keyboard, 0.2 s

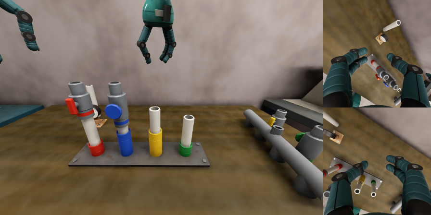R -17 5 405, -8 95 30, 84 -9 53, 41, tips 0 -30 145, 12 28 146, -12 29 146. L -311 -16 257, 0 91 43, 64 -32 69, 45, tips 0 32 146, 12 -30 147, -12 -30 146. Base. Head 0 25. Camera 264, 0 42 91, 100 0 0

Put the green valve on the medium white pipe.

R> d40 f9 s18 k2 q4 l4 z3
